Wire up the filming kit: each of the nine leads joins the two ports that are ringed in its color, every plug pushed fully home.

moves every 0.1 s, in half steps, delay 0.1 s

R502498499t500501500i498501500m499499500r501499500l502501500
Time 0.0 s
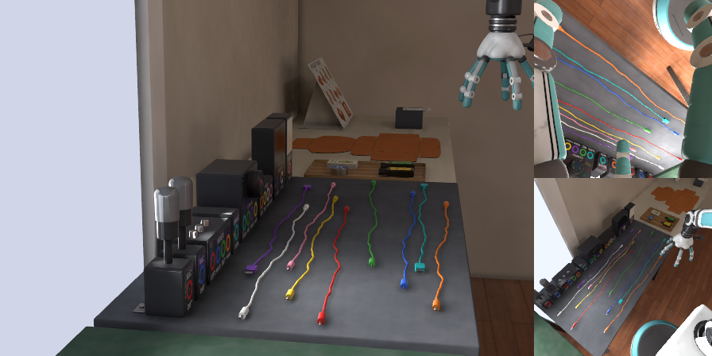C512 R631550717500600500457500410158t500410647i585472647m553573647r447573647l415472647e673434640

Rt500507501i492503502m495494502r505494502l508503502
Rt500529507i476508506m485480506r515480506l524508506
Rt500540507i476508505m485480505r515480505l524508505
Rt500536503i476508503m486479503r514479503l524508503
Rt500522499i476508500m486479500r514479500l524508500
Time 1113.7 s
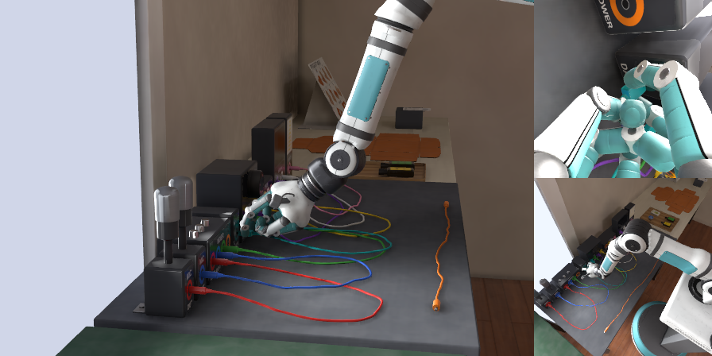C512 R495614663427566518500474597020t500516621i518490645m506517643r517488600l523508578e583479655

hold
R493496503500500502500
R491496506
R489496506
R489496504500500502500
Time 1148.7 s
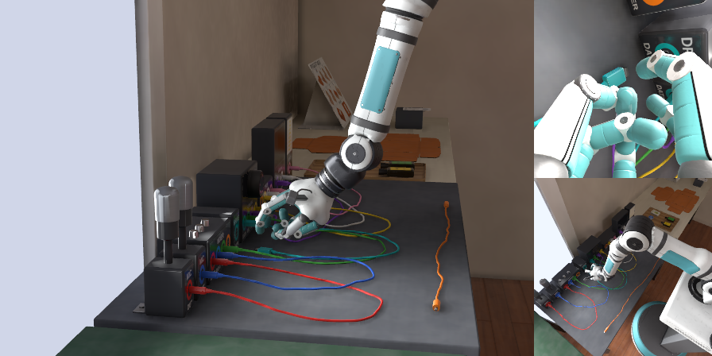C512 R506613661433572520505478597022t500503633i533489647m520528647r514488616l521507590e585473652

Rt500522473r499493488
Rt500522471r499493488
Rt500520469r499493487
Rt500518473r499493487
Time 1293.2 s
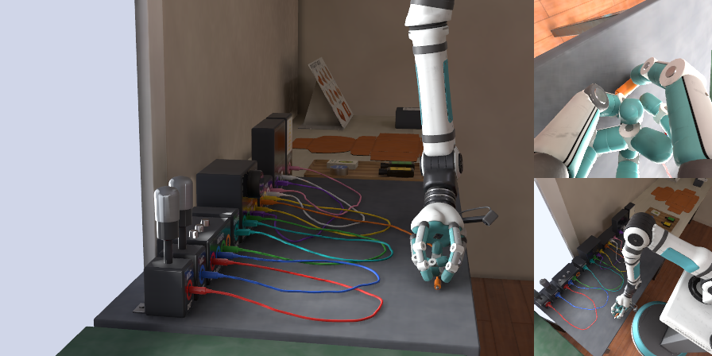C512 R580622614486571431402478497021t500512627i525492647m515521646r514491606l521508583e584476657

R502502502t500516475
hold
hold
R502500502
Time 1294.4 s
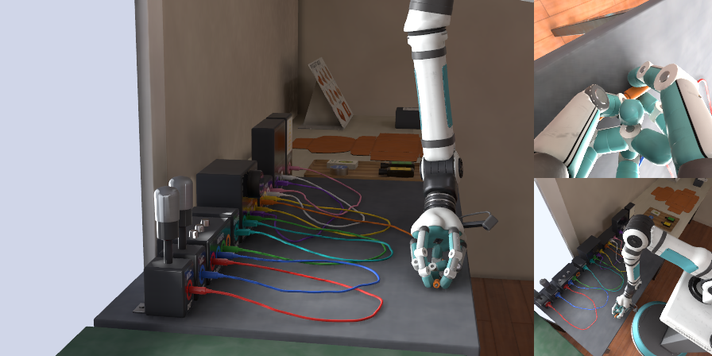C512 R580622614486571431402478497018t500513627i521493648m512518648r514491605l522508582e584476657

Ri486506495m493488496
Ri484507494m492486495
Rt500516476i482508491m491484492
Ri481509489m490482489
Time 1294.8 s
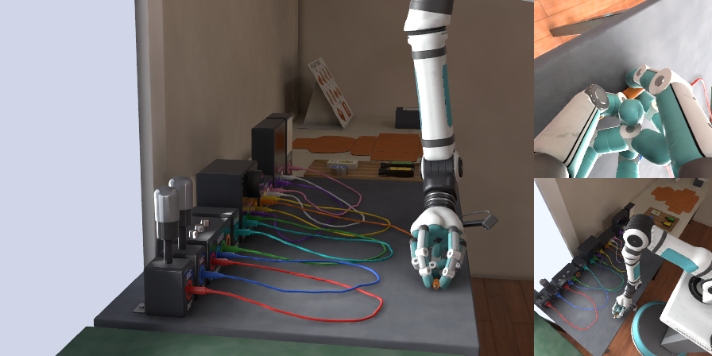C512 R580622614486571431403478498016t500512626i518493649m510516649r514490605l522508582e584476657

R504506501i484510489m493484490
hold
hold
hold
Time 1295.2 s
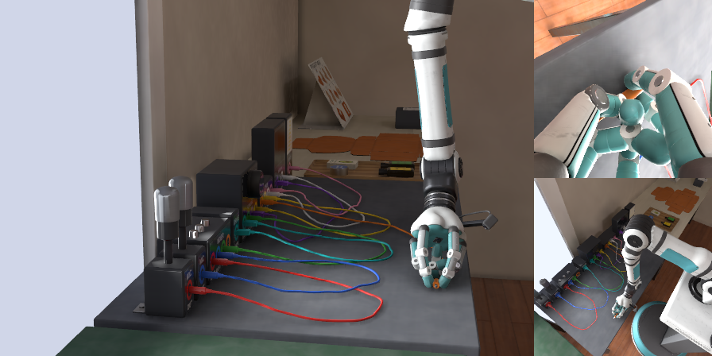C512 R580622613486570430403478498016t500513627i516494648m509515648r514491605l522508582e584476657

R505504503t500515474i499502498m500496498
R505500503t500515476i498503497m501494496
R504496501i497504496m501493495
R502490502i494506495m500490494
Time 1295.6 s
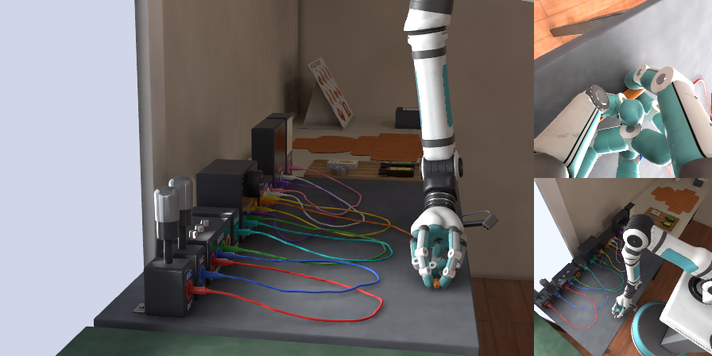C512 R580622614486571431402478498016t500513626i517493647m510515647r514491605l522508582e584475657

R502484502i493509496m500489495
R502482502t500515475i493511497m500488496
R502488502t500515473i493513497m501486497
Ri493516497m502485498
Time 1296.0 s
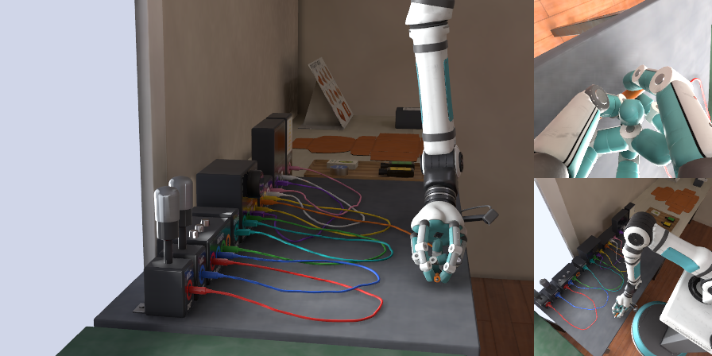C512 R580619614486571431402478497015t500513626i515493647m509514646r514490605l522508581e585473657

hold
hold
hold
R500494498500508500500
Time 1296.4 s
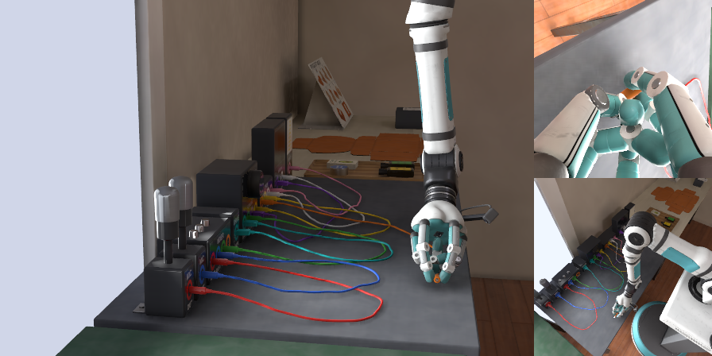C512 R580619614486571431402478497016t500513626i516494649m509515649r514490605l522508581e585473657

R497492493500516500500
R492490489502522500500
R489486486502530500500
R487484484500534500500
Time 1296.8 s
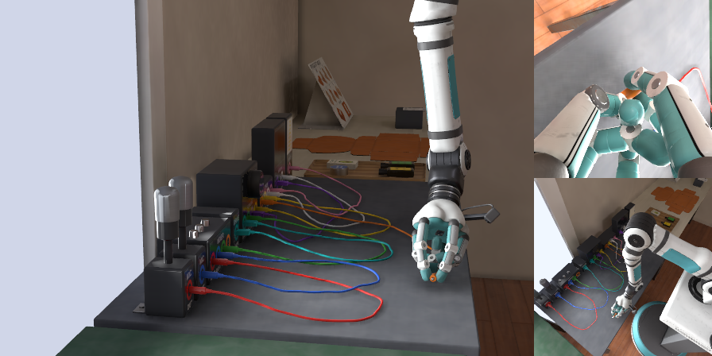C512 R577617611475572435403479513016t500513625i516494649m509515649r515490604l522508581e586470652

R485484485500536500500
R483486487502538500500
R479486488502538500500
R478488490500538500500
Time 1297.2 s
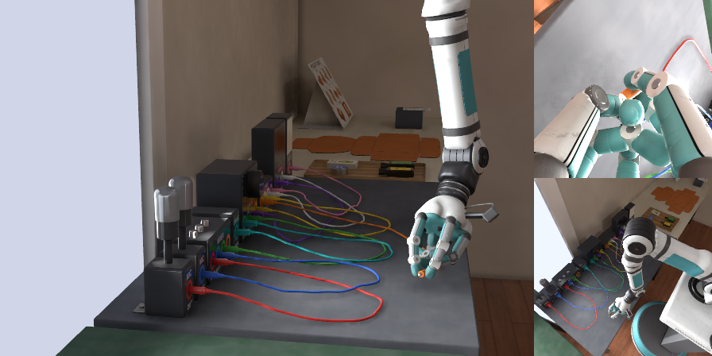C512 R573614608459573445410479539016t500513626i516494649m509515649r515490604l522508581e589467641

R476488490500538502500
R474490493500538502500
R472490493500536500500
R470490493500536500500
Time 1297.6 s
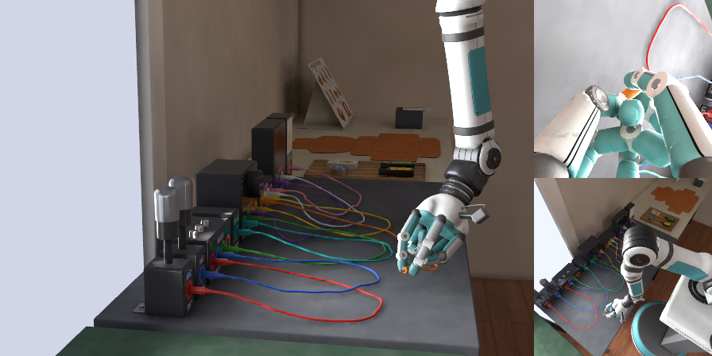C512 R567613607447573457423479560016t500513625i516494649m509515649r515490604l522508581e592466633

R471490495500538500500
R469492496500538500500
R467490496500538500500
R465490498502538500500
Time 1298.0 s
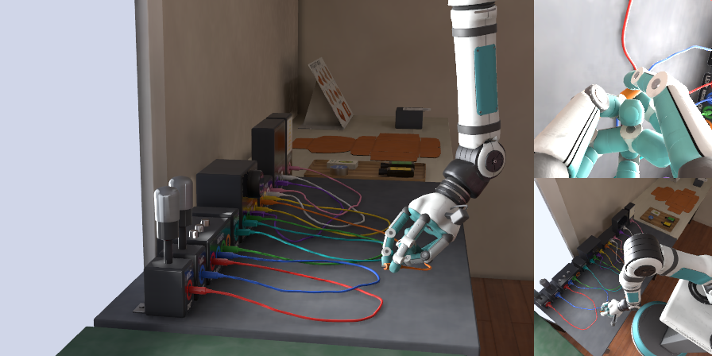C512 R559611606437573475445480581016t500513626i516494649m509515649r515490604l522508581e599463622

R465492498502538502500
R464492501500538502500
R462492505500538500500
R459492508500538500500
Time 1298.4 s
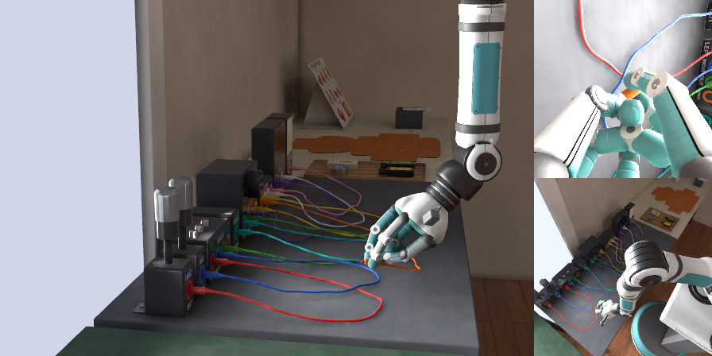C512 R550610607432573494470479593016t500513625i516494649m509515649r515490604l522508581e602462617

R459492510500536500500
R456492514500536500500
R453492521500538500500
R450492528500538500500
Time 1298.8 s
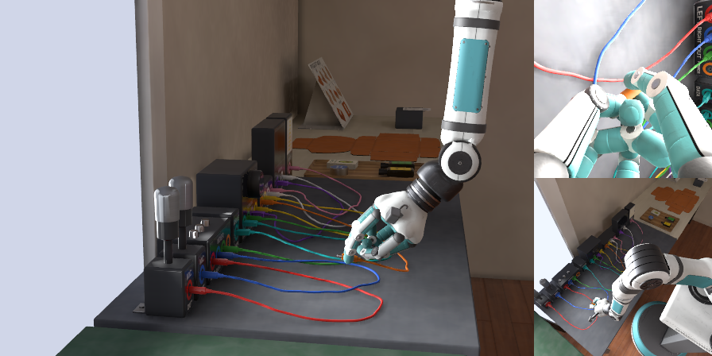C512 R540609610433573513496479598017t500513625i516494649m509515649r515490604l522508581e602463616

R447492532500538498500
R439494542500536498500
R434496549500532498500
R433498557500520498500
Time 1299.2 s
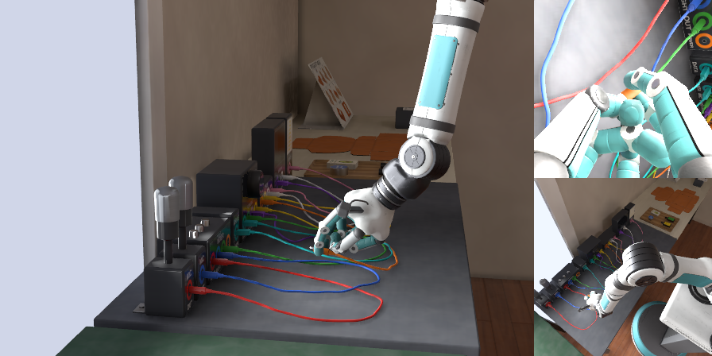C512 R527608619440575530522480595017t500513625i516494649m509515649r515490604l522508580e598467620

R437500563500508498500
R443504566499496496500
R445506563497486496500
R446508559497480496500
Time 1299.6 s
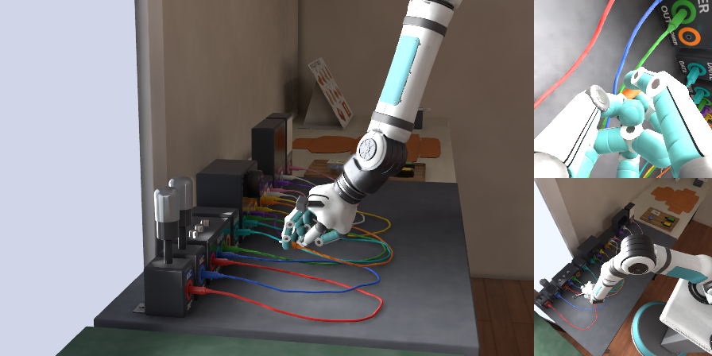C512 R513609632442577528520480596017t500513625i516494649m509515649r515490603l522508580e592469631

R449510552497476494500
R451510544497474493500
R452510538497474493500
R459508530497478493500
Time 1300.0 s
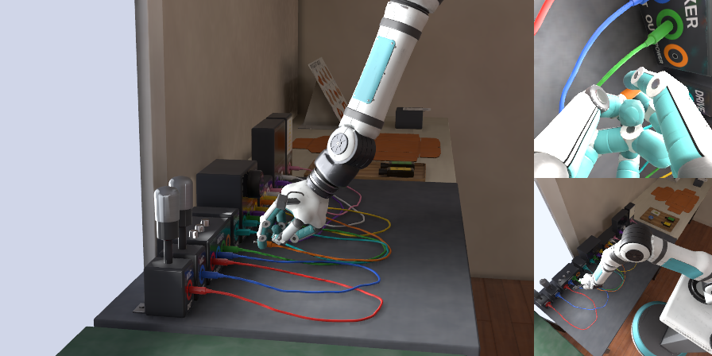C512 R502612641442580516501481598017t500513625i516494649m509515649r515490604l522508580e587473642

R470506524499484494500
R484502513500490498500
hold
hold
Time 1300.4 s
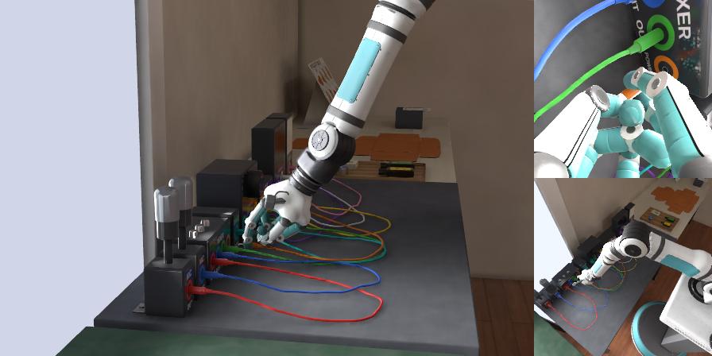C512 R497614644444582511492482598017t500513625i516494649m509515649r515490603l522508580e585475646

R502496500
hold
hold
R491498504
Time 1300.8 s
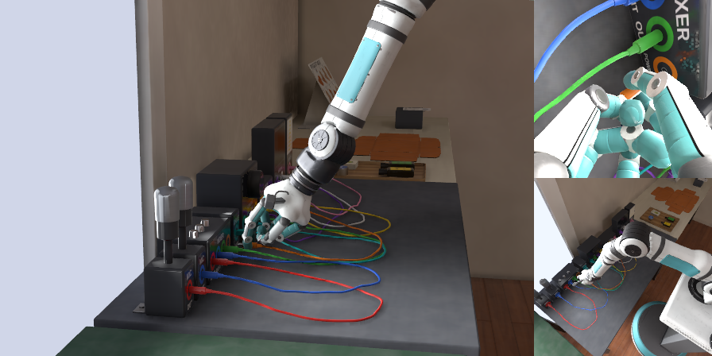C512 R497613644443582511492482598017t500514625i516494649m509515649r515490603l522508580e585475646

R481496506500502500500
R481496508
R489496504
R493496503
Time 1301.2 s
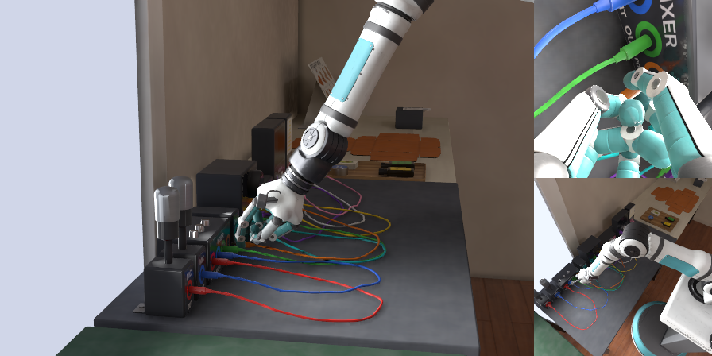C512 R493613645444582511493482598017t500514625i516494649m509515649r515490603l522508580e585476647

R494498503
R494498503
R494498503
R496496503
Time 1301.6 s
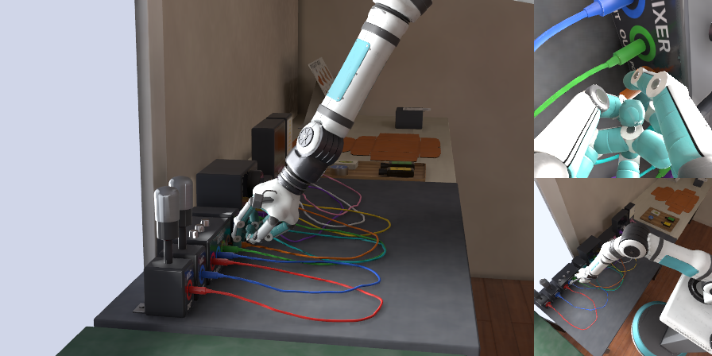C512 R492613645444582511493482598017t500514624i515494649m509515649r515489603l522508580e584477647

hold
hold
hold
R497496505
R495496505
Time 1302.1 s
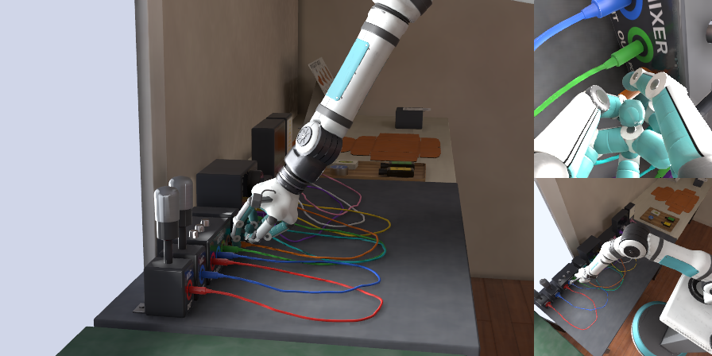C512 R491613645444582511493482598017t500514625i514494649m508515649r515489603l522508580e584478647

R493496503
R491496504
hold
Rt500514477i510502500m510499499
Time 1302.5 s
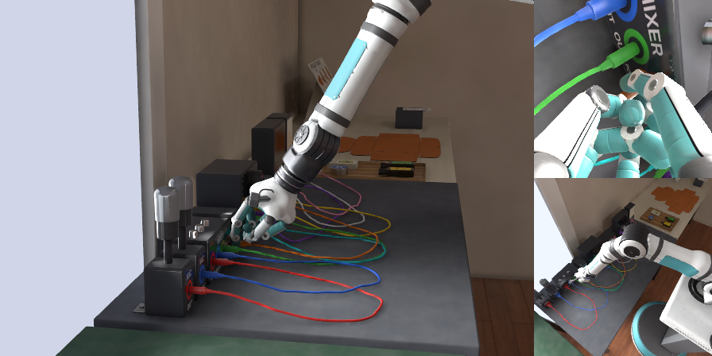C512 R490613646444582511493482598016t500514624i511493647m504514648r515489603l522508580e584478647

Ri512505500m517501500
Rt500514476i513508500m519499499
Ri511509498m518497498
R498496502i506509498m512494498
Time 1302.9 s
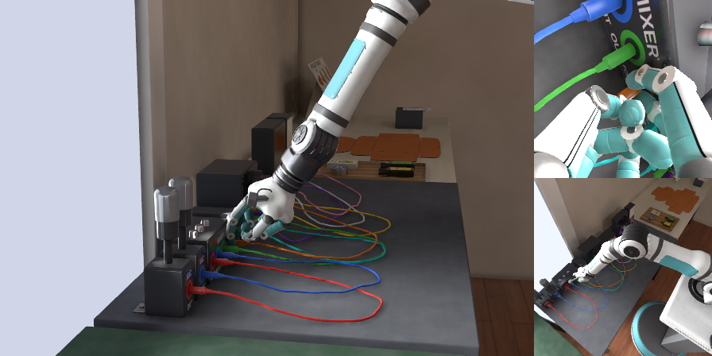C512 R490613646444582511493482598019t500514625i519494647m513516647r515489603l522508580e584478647

R494492503500500502500i500509499m507492499
R493492503501500504500
R493492503
R493494503
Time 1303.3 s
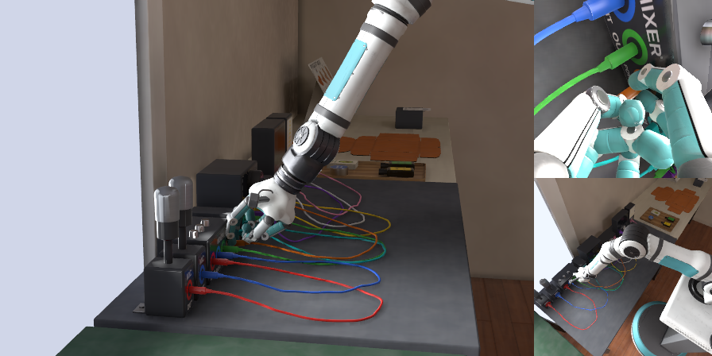C512 R490613646443581512494482598019t500514624i520495646m514514646r515489603l522508580e584479647

R494496503500500502500i496496501m493502502
R495496505i493493501m488504501
Ri491492500m485504500
Ri495494502m489505501
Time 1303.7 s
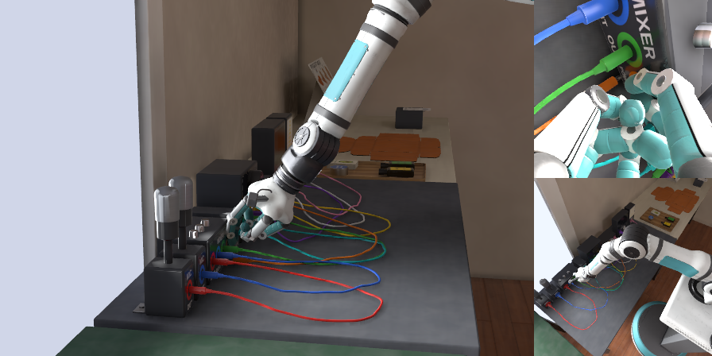C512 R488612646442580512494481598016t500514624i512493646m506514646r515489603l522508580e584479647

Rt500514477i501500501m502500501
Ri505504500m508498500
R506496501i505505499m509497499
R508496500i504503500
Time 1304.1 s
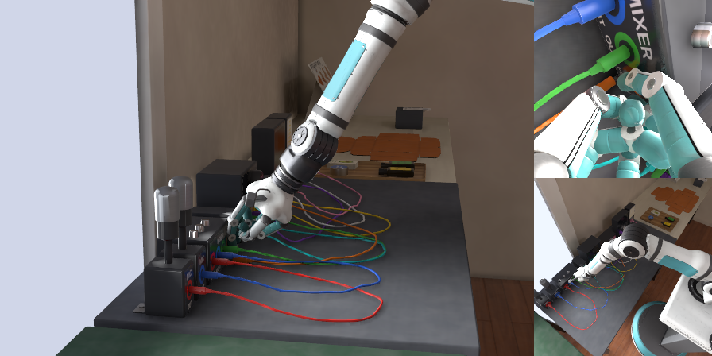C512 R488612646442581512494481598016t500514624i511492647m504515647r515489603l522508580e584479647

Rt500514475
Rt500514475
hold
Rt500514478
R513496502
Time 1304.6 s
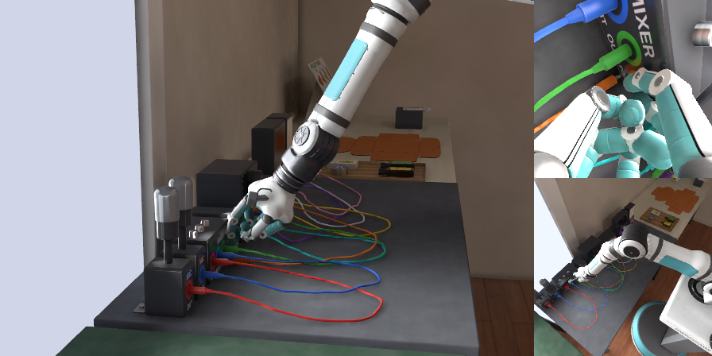C512 R489612646442581512494481598017t500514624i515495647m509513646r515489602l522508579e584478647

R529492501501500504500
R543490500501500508500t500513477
R549490503502498512500t500513476
R552494505502498512500
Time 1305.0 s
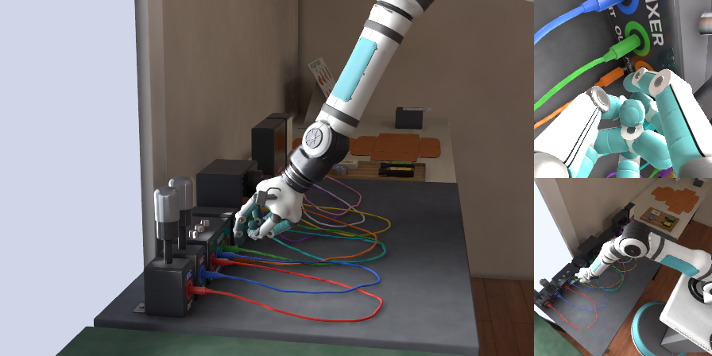C512 R495611646439578513494480598017t500514625i515495647m509513646r515489603l522508579e586473646

R550496505500500512500
R537496503500500510500r497494491
hold
R504498501
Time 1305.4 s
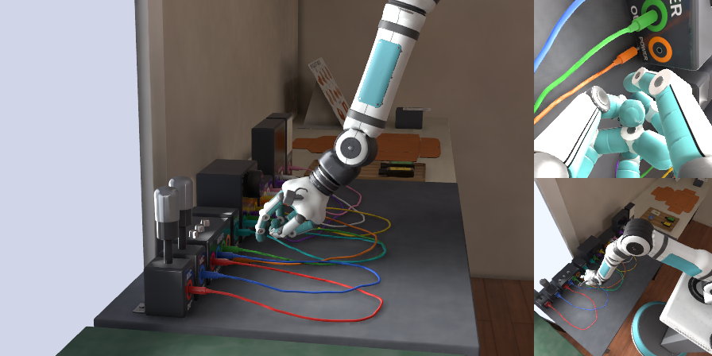C512 R504610646433573512495479598017t500514624i515495647m509513646r516489602l522508579e587471646

hold
Rt500513476
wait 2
R498498502
hold
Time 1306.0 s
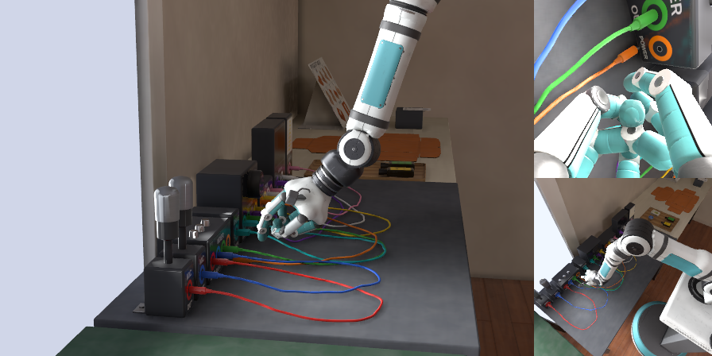C512 R503610646433573513495479598017t500514623i515495647m509513646r516489602l522508579e587471646

hold
hold
Rt500501501i510497500m507508500r495497508
Rt500477518r493499512
Rt500480513r493500512
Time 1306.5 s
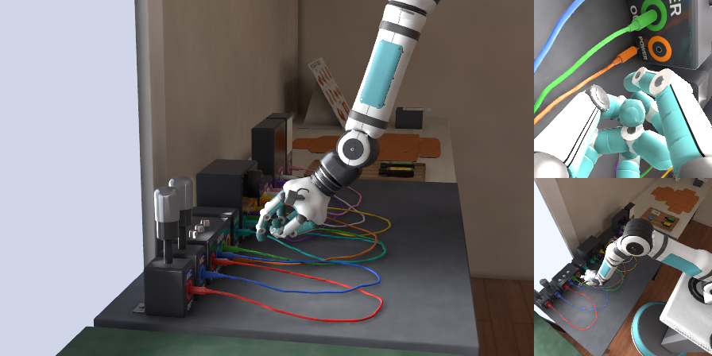C512 R503610646433573513495479598019t500512628i519493647m512517646r515488606l522508581e587471646

Rt500483507r494502511
Rt500483504r497502508
Rt500488502i501500500r498502507
Rt500493501r499502507
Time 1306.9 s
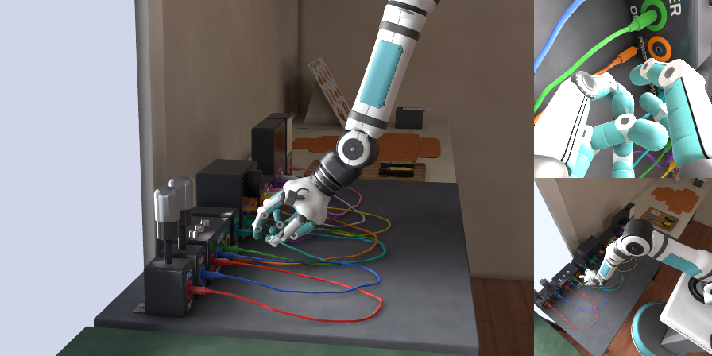C512 R503610646433573513495479598017t500490639i524492647m516521646r508490620l520507591e587471646

Rt500499499r499502507
Rt500498501r499502506
Rt500492506r499502505
hold
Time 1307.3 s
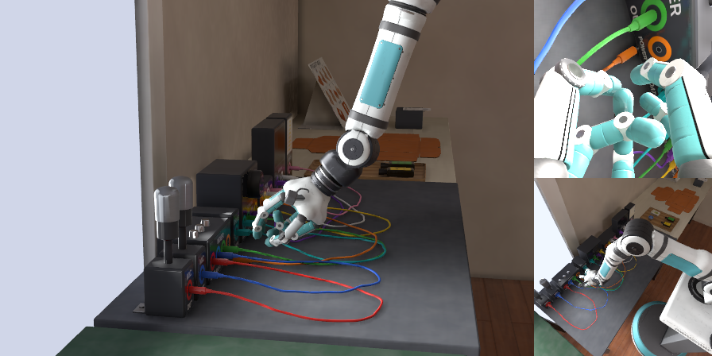C512 R503610646433573513495479598020t500482641i525492647m516521646r506492629l520507593e587471646

Rt500495504
Rt500506501r503495491
Rt500522495r506491486
Rt500530483r506491485
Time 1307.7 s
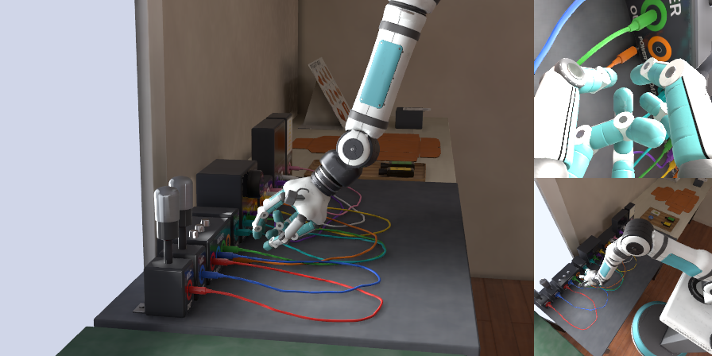C512 R503610646433573513495479598023t500480646i525492647m516521646r507491627l520507593e587471646

Rt500533471r505493486
Rt500529468r503494488
Rt500524472r501494489
Rt500522470r499494488
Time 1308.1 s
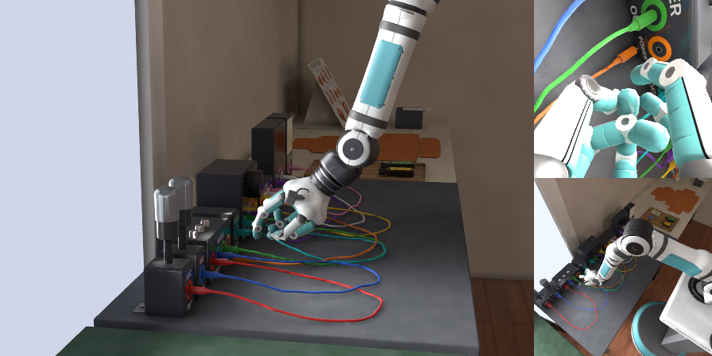C512 R503610646433573513495479598017t500505632i525492647m516521646r514488616l521507589e587471646

Rt500521469r499494488
Rt500520472r499494487
Rr499493486
Rr499493486
Rt500518472r499492485
Rt500518471r499492485
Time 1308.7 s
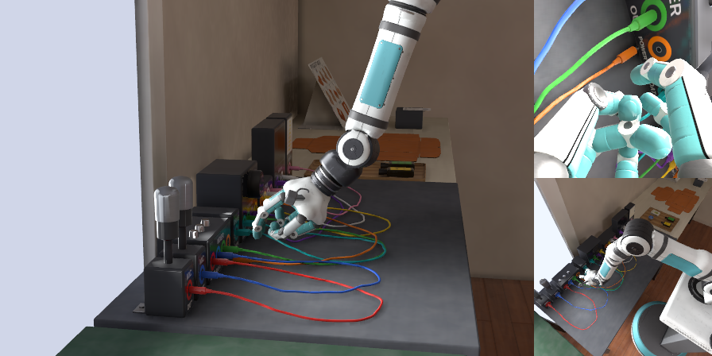C512 R503610646433573513495479598020t500511629i525492647m516521646r513490609l521508585e587471646

Rr499492485
R504508497501496504500t500517474r499493485
R502520491501492508500t500517475r499493485
R504530487502490512500
R503534485502490512500t500517474
